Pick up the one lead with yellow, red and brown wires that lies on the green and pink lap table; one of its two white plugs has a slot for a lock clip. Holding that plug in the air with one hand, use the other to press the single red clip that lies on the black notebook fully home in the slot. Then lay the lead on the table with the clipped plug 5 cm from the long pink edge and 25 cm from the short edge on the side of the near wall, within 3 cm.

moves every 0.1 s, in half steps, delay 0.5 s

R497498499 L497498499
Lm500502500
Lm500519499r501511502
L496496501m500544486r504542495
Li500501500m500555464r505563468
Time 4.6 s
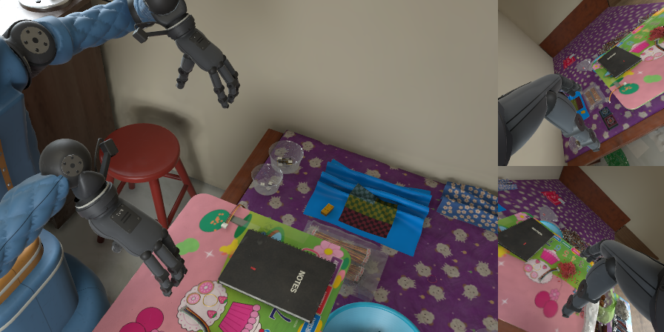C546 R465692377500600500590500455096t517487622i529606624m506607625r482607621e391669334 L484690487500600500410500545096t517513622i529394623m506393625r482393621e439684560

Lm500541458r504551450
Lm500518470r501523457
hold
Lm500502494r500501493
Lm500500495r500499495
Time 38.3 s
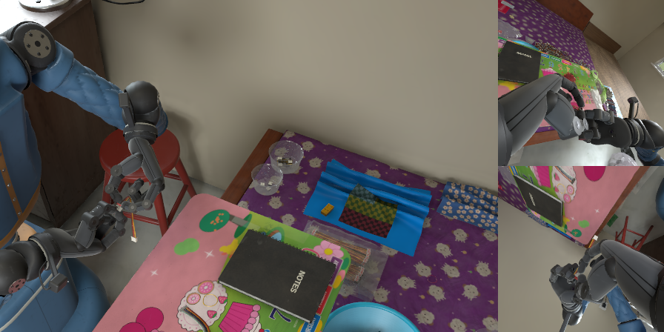C546 R448697409560462570523592531000t517537608i525554609m506545563r486543556e356726331 L449696408443538427418468547000t517466607i525445609m506455564r487458556e444730505

Lt500502500i501493500m500502508r500501507
Lt500503500i501493500m500501509r500501506
Lm500500507r500500504
Li500499500m500499505
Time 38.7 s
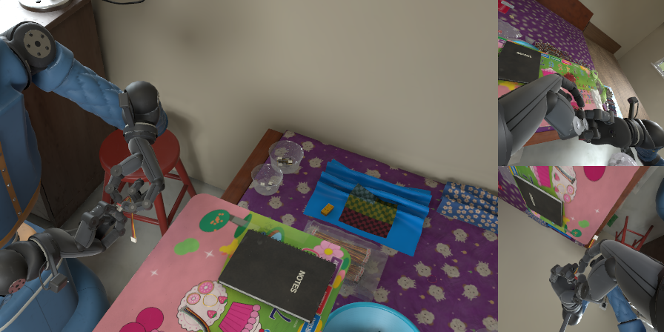C546 R448697409560462570523592531000t517537608i525554609m506545563r486543556e356726331 L449696408443538427418468547000t517466607i525445609m506455564r486458556e444730505

Lm500499503
Lm500499500
Lm500500498
L498496501507496508500
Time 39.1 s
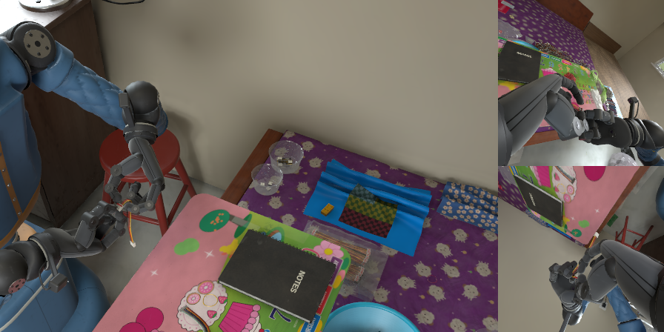C546 R448697409560462570523592531000t517537608i525554609m506545563r486543556e356726331 L449696408443538427418468547004t517469607i525439609m506457574r487459565e444730505

L496498501522486526500
L494498502531478540500
L494498502534476543500
L496498501537476544500e547440483
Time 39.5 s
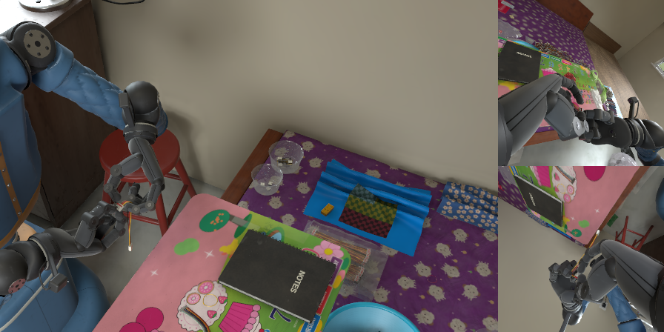C546 R448697409560462570523592531000t517537608i525554609m506545563r486543556e356726331 L449696408443538427418468547006t517470607i525438609m506456577r487459567e444730505

L496496501539476544500e554420504
L498496505539476544500e550418510
L496498506537476544500e541422509
L497500503537474544500e534424507
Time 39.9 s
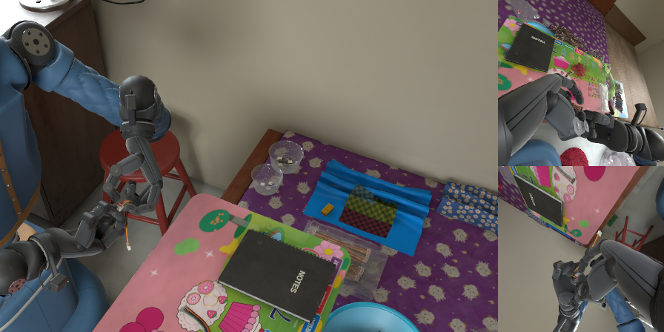C546 R448697409560462570523592531000t517537608i525554609m506545563r486543556e356726331 L449696409443538427423443530006t517470607i525438609m506456575r487459567e448726500

L499496503537476544500e527426503
L499496503530480538500e518440502
L496496501516488520500
L498498501
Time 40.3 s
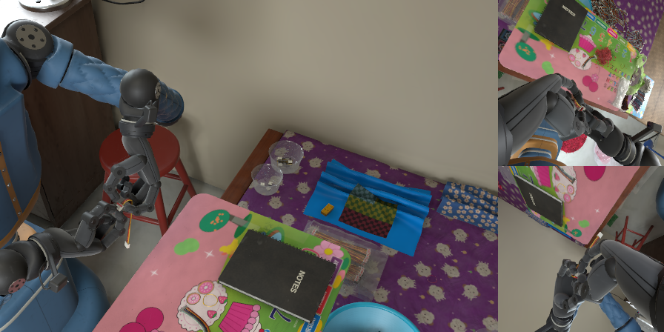C546 R448697409560462570523592531000t517537608i525554609m506545563r486543556e356726331 L448696409444540428445416496006t517470607i525438609m506456575r487459567e458711499

hold
hold
hold
hold
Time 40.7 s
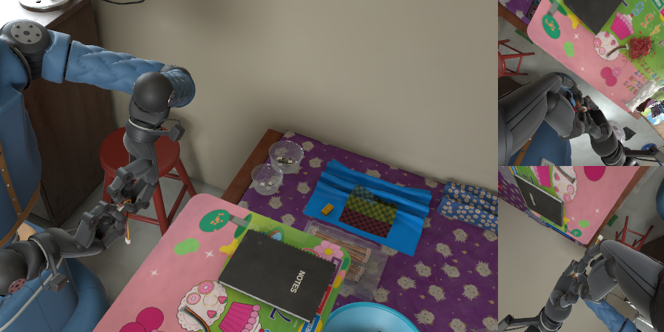C546 R448697409560462570523592531000t517537608i525554609m506545563r486543556e356726331 L448696409444541428475409467006t517470607i525438609m506456575r487459567e465695500

Rt501508496i499494496
hold
hold
Lt500498500i500501500
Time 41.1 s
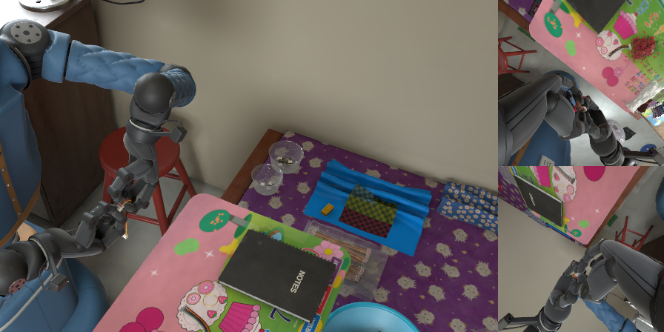C546 R448697409560462570523592531000t517537608i525554609m506545563r486543556e356726331 L448696409444541428476409467006t517470607i525438609m506456575r487459567e465694500

Lt500495500i500505500
hold
Li500505500
Lt500497500i500505500
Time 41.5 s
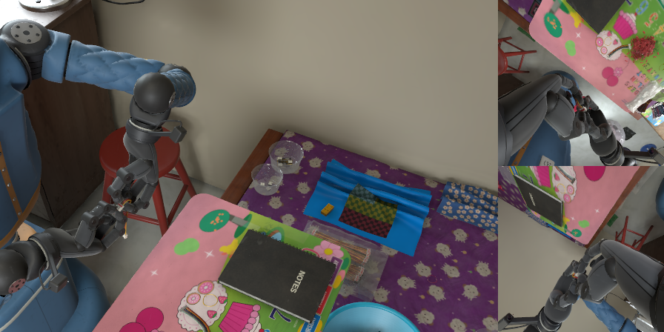C546 R448697409560462570523592531000t517538608i525554609m506545563r486543556e356726331 L448696409444541428475409467006t517470607i525438609m506456575r487459567e465694500

Li500505500
Lt500497500i500502500
Lt501498499i500503498m500500499
Lt501496498i500505497m500500497r500500498
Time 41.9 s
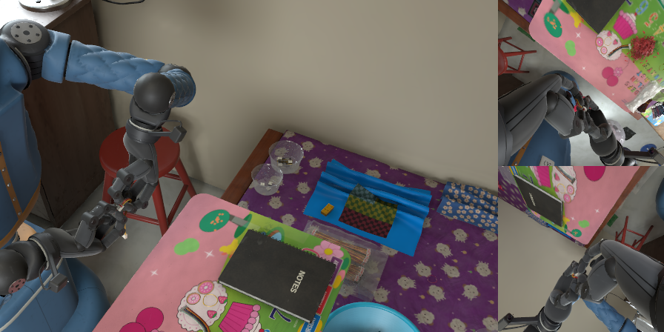C546 R448697409560462570523592531000t517538608i525554609m506545563r486543556e356726331 L448696409444541428475409467000t517465607i525443609m506456575r487459567e465695500

Lr500500497
Lm500500497r500500497
Lt501495498i500506497m500500497r500500497
Lt501494497
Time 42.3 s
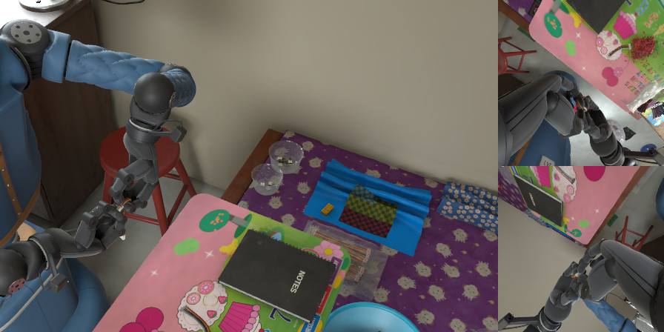C546 R448697409560462570523592531000t517538608i525554609m506545563r486543556e356726331 L448696409444541428475409467000t517464608i525446609m506456575r487459567e465695500

Li500507496m500500498r500500498
Lt501493497m500500498
Lt501492496i499508495r500499499
Li499509495m500500498r500499499
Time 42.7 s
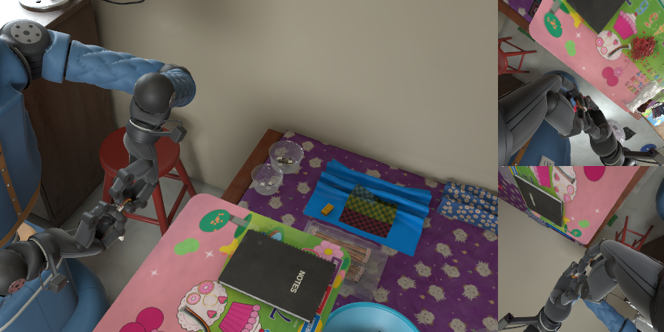C546 R448697409560462570523592531000t517538608i525554609m506545563r486543556e356726331 L448696409444541428475409467000t517464608i525446609m506456572r487459564e465695500

Lt501491496r500499498
Lt502491495i499510494
Lt502490495m500500499
Lt502489494i499511493m500500499r500500499
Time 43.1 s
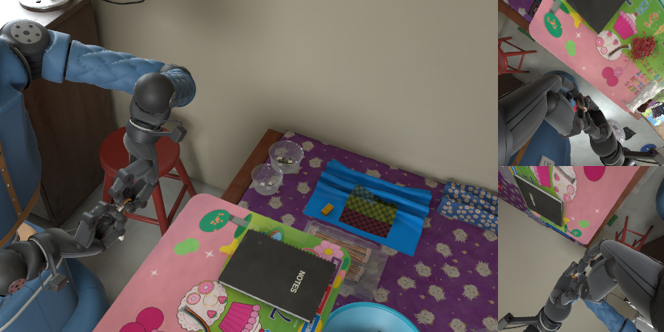C546 R448697409560462570523592531000t517538608i525554609m506545563r486543556e356726331 L448696409444541428475409467000t517464608i525446609m506456569r487459561e465695500

Lm500500499
Lt502488494i499512492m500500499r500500499
Li499513492m500499499
Lt503487493m500499498
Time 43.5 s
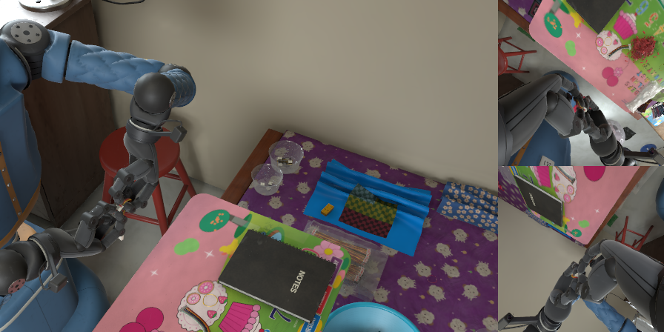C546 R448697409560462570523592531000t516538608i525554609m506545563r486543556e356726331 L448696409444541428475409467000t517464608i525446609m506456567r487458560e465695500

Lt503486493i499514491r500499499
Lt503485492i499514490
Li499515490m500500499r500499499
Lr500500499
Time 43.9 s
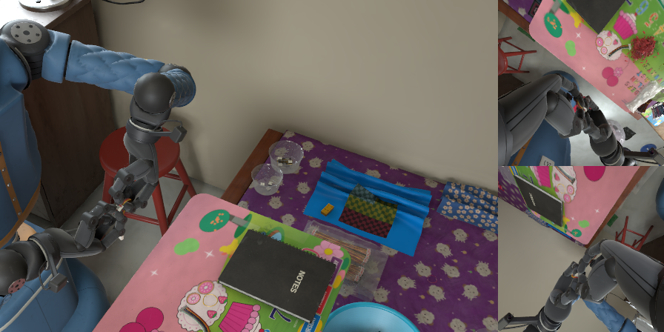C546 R448697409560462570523592531000t516538608i525554609m506545563r486543556e356726331 L448696409444541428475409467000t517464608i525446609m506456566r487458559e465695500

hold
Lt503484491i499516489
Lt504483490i499517488e503494503
L496498501
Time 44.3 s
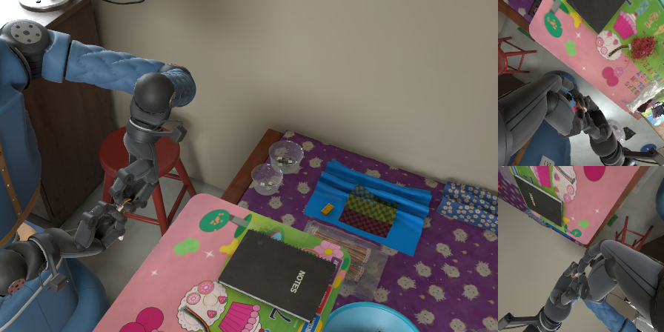C546 R448697409560462570523592531000t516538608i525554609m506545563r486543556e356726331 L448696409444541428475409467000t517463608i525446610m506455564r486457558e465695500

Lt504482490e502494506
hold
L498498501
hold
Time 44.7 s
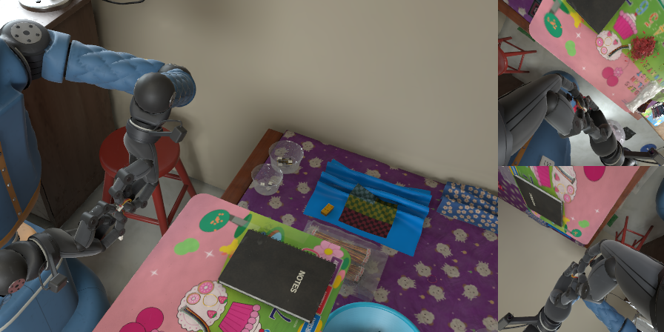C546 R448697409560462570523592531000t516538608i525554609m506545563r486543556e356726331 L448696409444541428476409467000t516463608i525446610m506455564r486457557e465695500

Li499518487
hold
hold
Lt504480489i498519486
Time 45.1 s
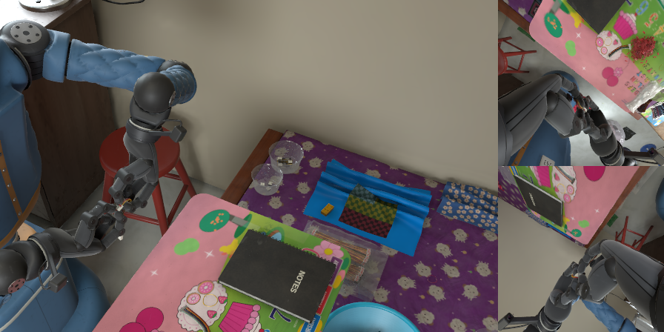C546 R447697409560462570523592531000t516538608i525554609m506545563r486543556e356726331 L448696410444541428475409467000t516463608i525446610m506455564r486457557e465693501

Lt504479488i498520485
Rt504508496 Lt505479487i499520484
Lt505479487
hold
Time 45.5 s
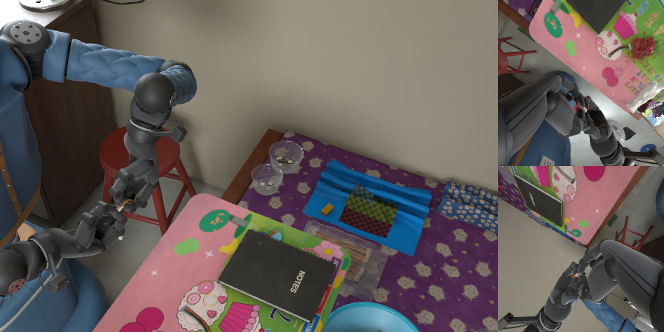C546 R448697409560462570523592531000t516538608i525554609m506545563r486543556e356726331 L448697410444541428475409467000t516463608i524447610m506455564r486457557e465693501

hold
hold
hold
Lt504481488i498518485
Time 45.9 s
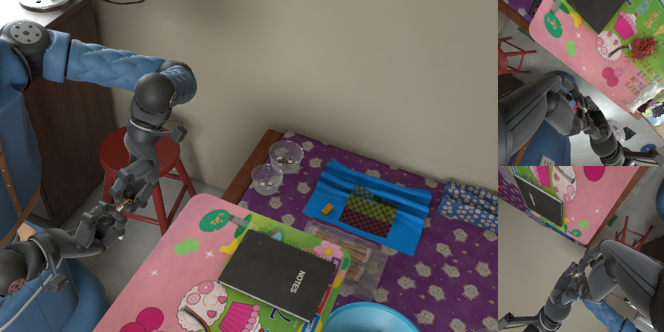C546 R448697409560462570523592531000t516538608i525554609m506545563r486543556e356726331 L448697410444541428475409467000t516463608i524447610m506455564r486457557e465693501

Lt503490494i500509492m500501504r500501504
Lt501500498i500498497m500501508r500501505
Lt501504500i501493499m500499508r500503507
Lt501505500i501493500m500500506r500501507
Lt500505501m500500504
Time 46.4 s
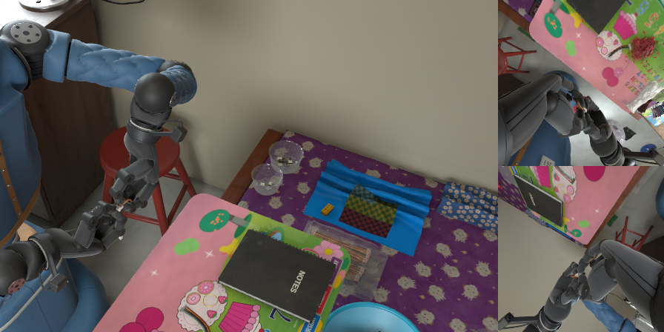C546 R448697409560462570523592531000t516538608i525554609m506545563r486543556e356726331 L448697410444541428476409467000t516463608i524447610m506455564r486457557e465693501

Lt500502500i500499500
hold
hold
hold
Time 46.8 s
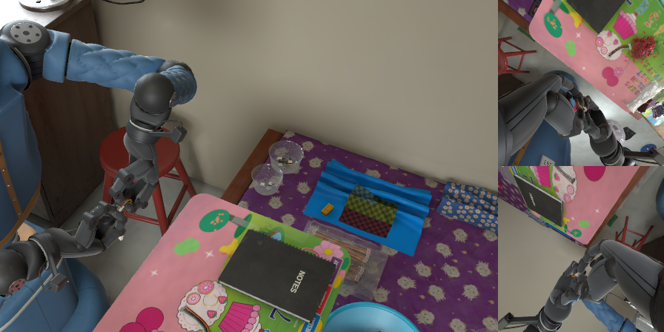C546 R448697409560462570523592531000t517538608i525555609m506545563r486543556e356726331 L448697409444541428475409467000t517465607i525442608m506455572r487460563e465693501

hold
hold
hold
hold
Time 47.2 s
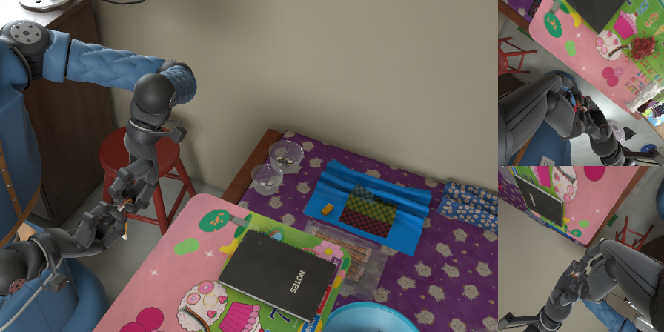C546 R448697409560462570523592531000t517538608i525555609m506545563r486543556e356726331 L448697409444541428475409467004t517468608i525440609m506456575r487459567e465693501

hold
Lt500494500i500505500
L498496501
Li500505500
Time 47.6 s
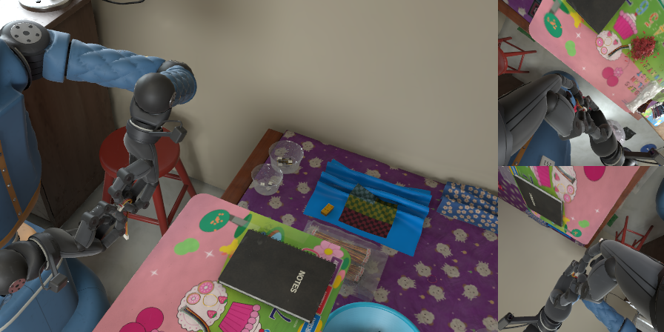C546 R448697409560462570523592531000t517538608i525555609m506545563r486543556e356726331 L448697409444541428475409467004t517468608i525440609m506456575r487459567e465693501

Lt500502500i500505500
Lt500501500i500501500
L497498499t500498499i500502499m500500499r500500498
Lm500500497r500500497
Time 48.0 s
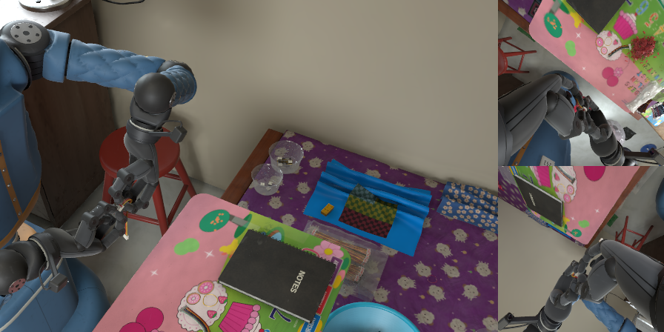C546 R448697409560462570523592531000t517538608i525555609m506545563r486543556e356726331 L448697409444541428475409467000t517465608i525442609m506456575r487459567e465693501

Lr500500497
Li500502499m500500497r500500498
Lr500500498
hold
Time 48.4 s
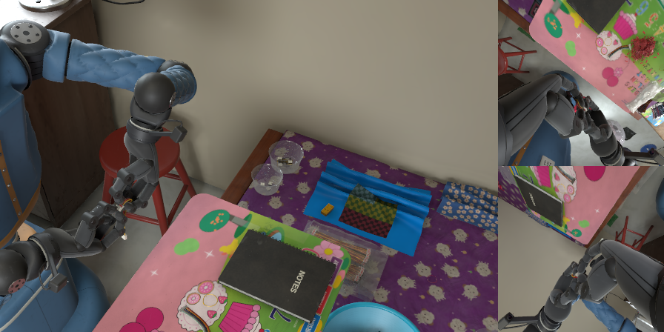C546 R448697409560462570523592531000t517538608i525555609m506545563r486543556e356726331 L448696409444541428475409467000t517465608i525446609m506456575r487459567e465693501

Lm500500499
L498498501
L500498500500504500500
L500496500503508501500
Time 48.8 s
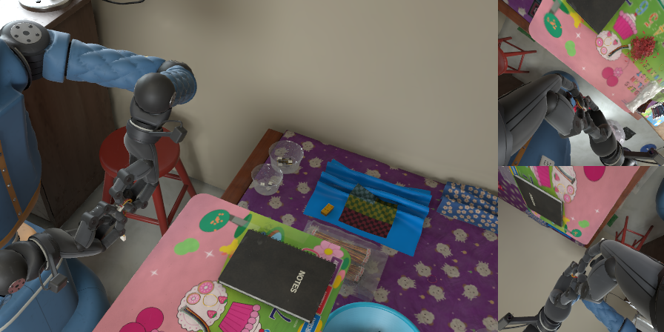C546 R448697409560462570523592531000t517538608i525555609m506545563r486543556e356726331 L448696409444541428475409467000t517464608i525446609m506456572r487459564e465693501

L499496498503508501500
L499496498503508501500e502486495
hold
hold
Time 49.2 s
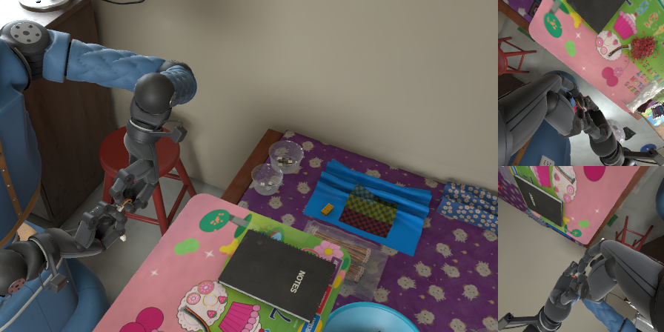C546 R448697409560462570523592531000t517538608i525555609m506545563r486543556e356726331 L448697409443541429475409467000t517464608i525446609m506456570r487459562e465693501

hold
Lt501498499
L498498501501500497500
L498498501506500494500e504484494
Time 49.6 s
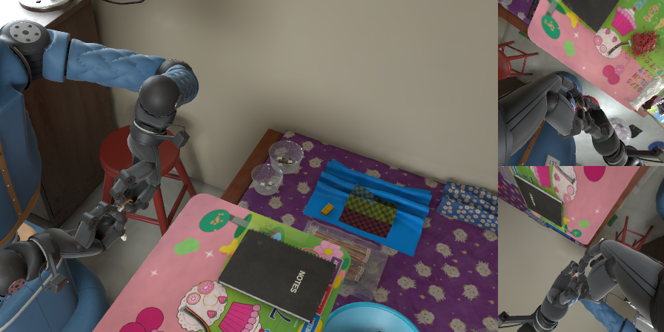C546 R448696409560462570523592531000t518538608i525555609m506545563r486543556e356726331 L448696409439542433474409467000t517464608i525446609m506456570r487459562e466691500

L497496499511498490500
L497496499512498487500e505466490
L497496499511498488500
L498498501506498494500
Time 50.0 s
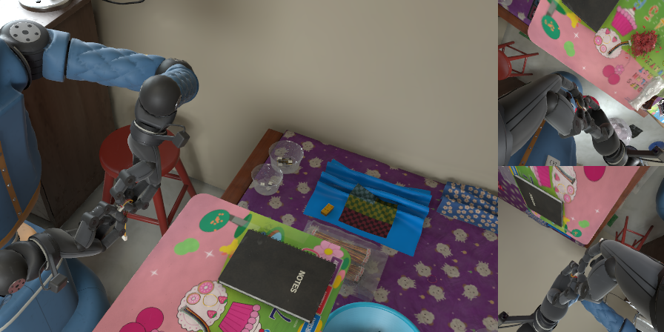C546 R448697409560462570523592531000t518538608i525555609m506545563r486543556e356726331 L448696409439542433474409466000t517464608i525446609m506456570r487459562e466691500

hold
L498498501
hold
hold
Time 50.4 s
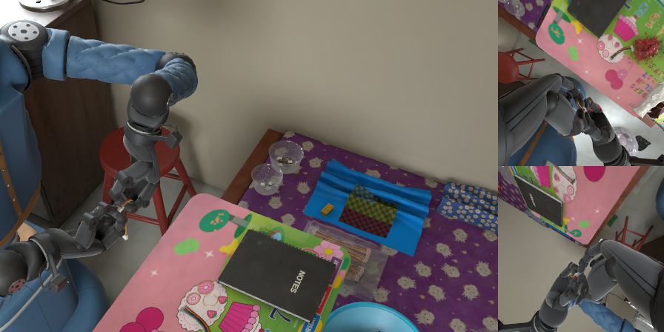C546 R448697409560462570523592531000t518538608i525555609m506545563r486543556e356726331 L449696409443552436468415459000t517464608i525446609m506456570r487459562e467685498

hold
hold
hold
L498498501495500504500
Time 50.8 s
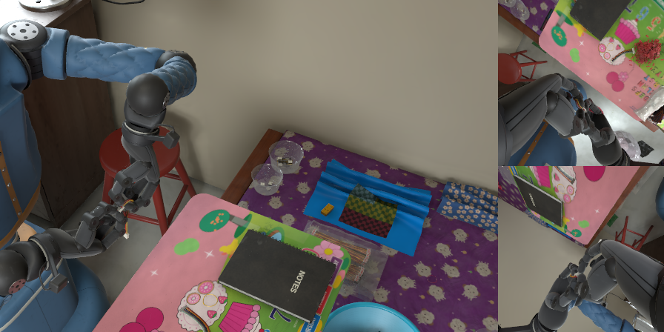C546 R448697409560462570523592531000t518538608i525555609m506545563r486543556e356726331 L449697409445554437467416458000t517464608i525446609m506456570r487459562e467684497

L498498501490502508500
L499500503489502510500
L498500501491502510500
L498498501494502506500
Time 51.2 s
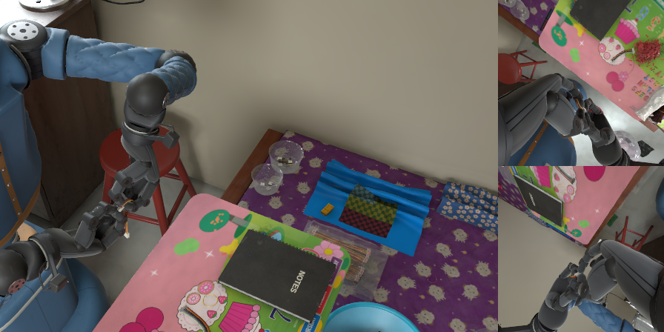C546 R448697409560462570523592531000t518538608i525555609m506545563r486543556e356726331 L449697409445554437467416458000t517464607i525446609m506456570r487459562e467683497

hold
hold
hold
hold
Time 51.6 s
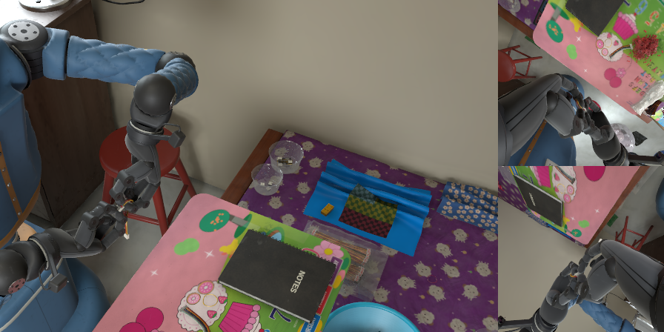C546 R448697409560462570523592531000t518538608i525555609m506545563r486543556e356726331 L449697409441546434472411463000t517464608i525446609m506456570r487459562e466686500

hold
L497500499
hold
hold
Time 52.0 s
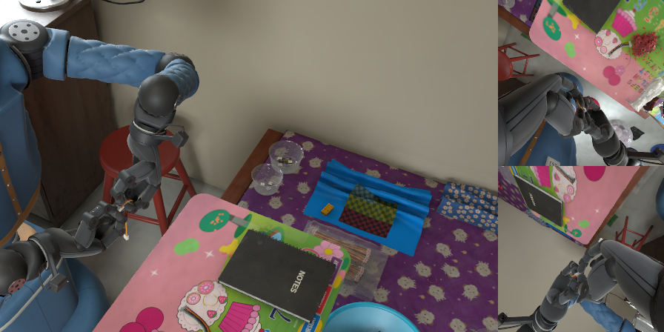C546 R448697409560462570523592531000t518538608i525555609m506545563r486543556e356726331 L449696409439544434473410465000t517464608i525446609m506456570r487459562e466688501

L496498501
hold
hold
Lt500498499i500501499
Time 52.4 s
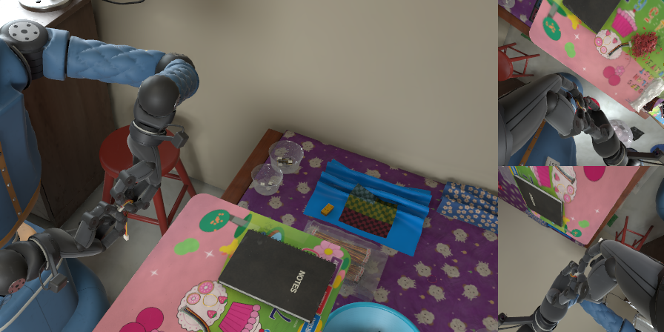C546 R448697409560462570523592531000t518538608i525555609m506545563r486543556e356726331 L449697409439544434473410465000t517464608i525446609m506456570r487459562e466688501

Lt500502500i500497500m500501502r500500502
Lt500506500i501492500m500500504r500500504
Rt501507496 Lt500507500i501491501m500500505
Lm500500503
hold
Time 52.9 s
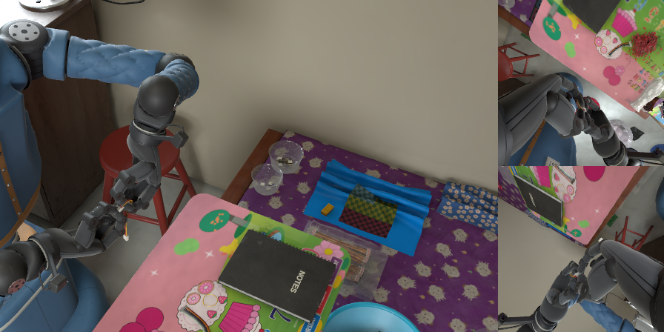C546 R448697409560462570523592531000t518538608i525555609m506545563r486543556e356726331 L448697409439544433473410465000t517464608i525446609m506456570r487459562e466688501

Li500499500
hold
hold
hold
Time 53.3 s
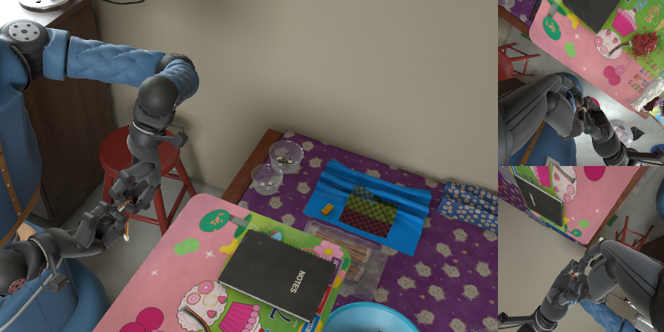C546 R448697409560462570523592531000t518538608i525555609m506545563r486543556e356726331 L448697409439544434473410465004t517469607i525439609m506456574r487459566e466688501

hold
hold
hold
L500498500499500498500
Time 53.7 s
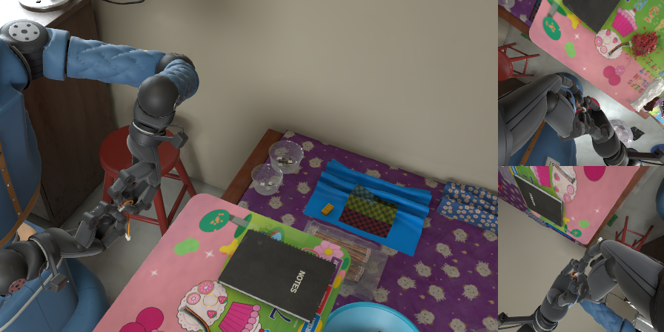C546 R448697409560462570523592531000t518538608i525555609m506545563r486543556e356726331 L448697409439544434473410465008t517471607i525436609m506456575r487459566e466688501

R504498499 L506498498490506491500
R511496494501498502500 L511498496481512481500
R518496491503498503500 L521498493474516473500e497508522
R524498489504498505500 L526496489467520467500e497512527
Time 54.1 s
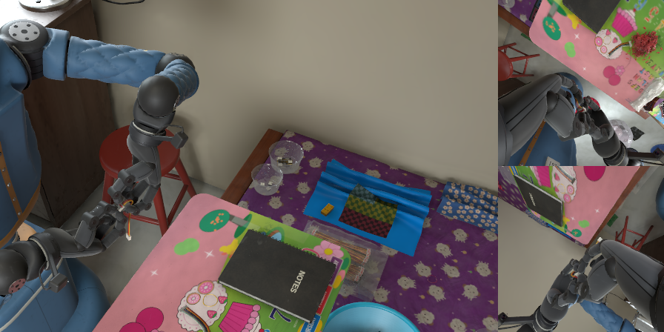C546 R448697409560462570523592531000t518538608i525555609m506545563r486543556e356726331 L448697409439544434473410465008t517471607i525436609m506456575r487459566e466688501

R526498489504498505500 L527496486461524461500
R527496486504498505500 L529498486458526458500
R527496486506496504500 L531496487458524458500
R527496486506496504500 L531496487458524458500
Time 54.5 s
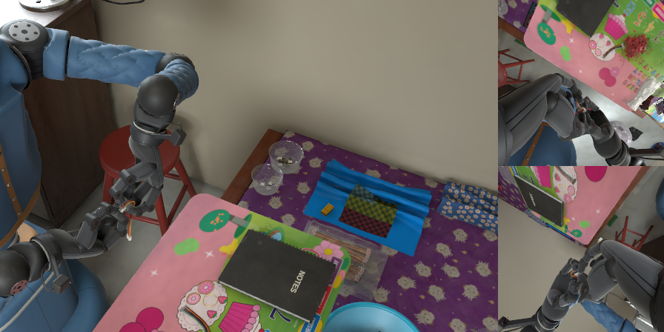C546 R449697408560462570522592531000t518538608i525555609m506545563r486543556e357725330 L450697408439543433465410473008t517471607i525436609m506456575r487459566e466689502

R526498489504498505500 L530496487459524461500
R524498489504500505500 L526498489462522465500
R518498490503500503500 L520498491470516470500
R513496493503498501500 L514496493478512478500
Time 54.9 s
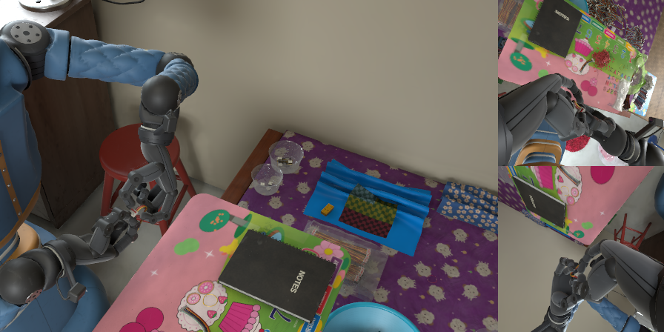C546 R455697405560462570518592535000t518538608i525555609m506545563r486543556e360724331 L456697405439541432439421507008t517471607i525436609m506456575r487459566e465693509

R506496498 L507496495487508488500
hold
R497498499
hold
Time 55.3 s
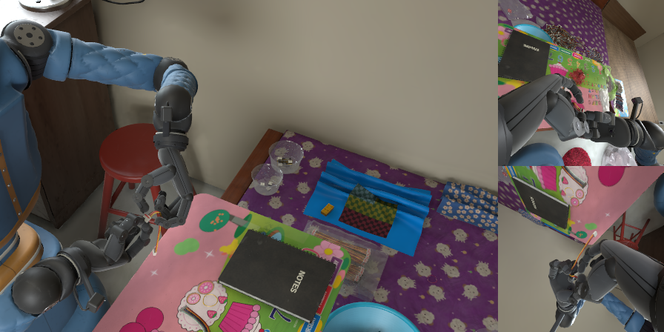C546 R461697402560461570514591539000t518538608i525555609m506545563r486543556e364723332 L463696402438538431424449541008t517471607i525436609m506456575r487459566e461701515

hold
hold
hold
hold
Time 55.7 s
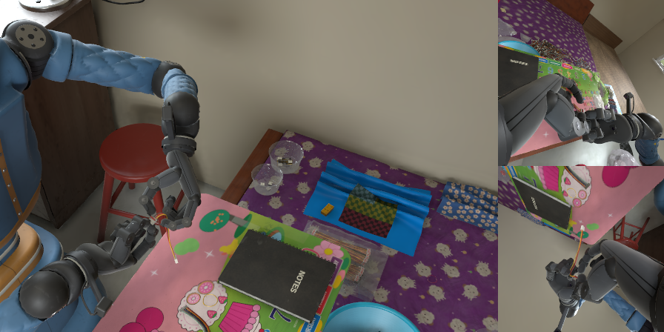C546 R463696402560461570513591540000t518538608i525555609m506545563r486543556e365722332 L466696401438537431422463550008t517471607i525436609m506456575r487459566e460704516

hold
hold
hold
L496494499514500485500t500499500i500501500
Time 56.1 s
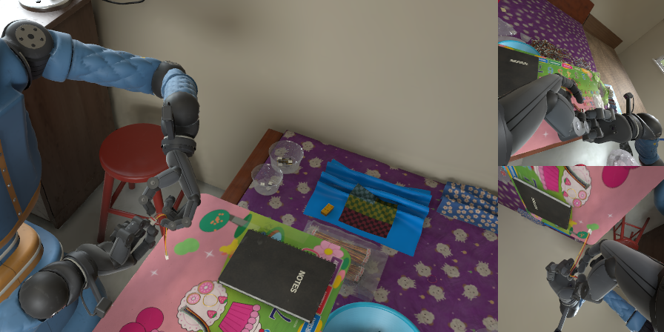C546 R463696401560461570513591540000t518538608i525555609m506545563r486543556e365722332 L466696401438537431422462550008t517471607i525436609m506456575r487459566e460704516

L494492500530498470500t501498499i500502499m500500498r500500499
L494490500534498465500t500498500i500502500m500499500r500501501
L494492500534498465500t500499500i500501500m500500499r500501500
L494494500536496464500t500499500i500501500m500500499r500500499
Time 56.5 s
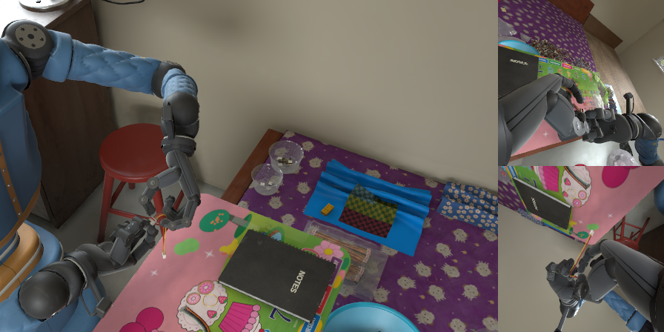C546 R463696401560461570513591540000t518538608i525555609m506545563r486543556e365722332 L466696401438537431422462550008t517471607i525436609m506456575r487459566e460704516

L496492499532496465500i500502500m500500501r500499500e515444459
L496492499520498478500m500500501
Lt500499500i500502499m500500499r500500499
R499498503 Lt500501500i500501500m500500501r500501501
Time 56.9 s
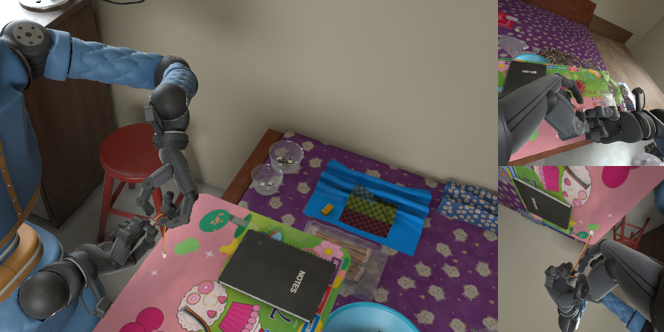C546 R463696401560461570513591540000t518538608i525555609m506545563r486543556e365722332 L465696401447559439415469544006t517470607i525438609m506456574r487459566e463696512

Lt500499500i500502500m500500499r500500499
Li500499501m500500501r500500501
Li500499500
hold
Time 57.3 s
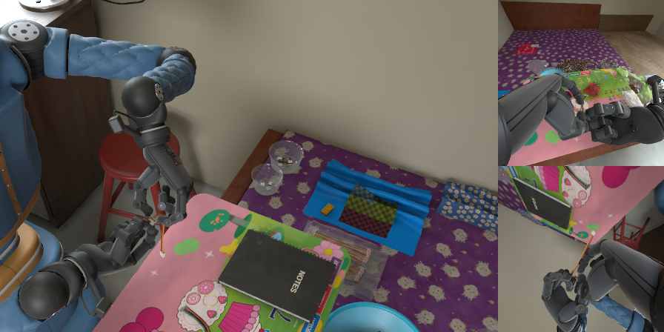C546 R463696401560461570513591540000t518538608i525555609m506545563r486543556e365722332 L465696401465581453409481536004t517469607i525440609m506456575r487459566e466686504

hold
hold
Rt500507496i500494497
hold
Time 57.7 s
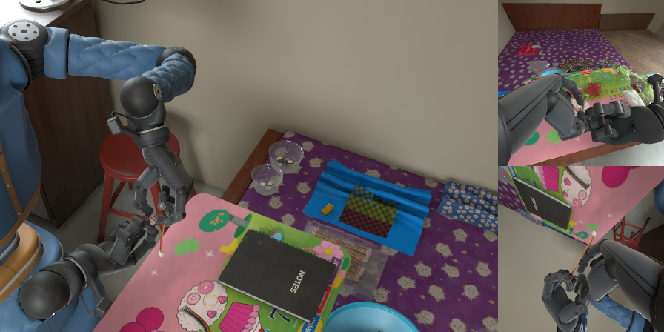C546 R463697401560461570513591540000t518538608i525555609m506545563r486543556e365722332 L465696401465581453409481536003t517468607i525441609m506456574r487459566e466686504

hold
L498498501498500501500
L500500500494500502500
hold
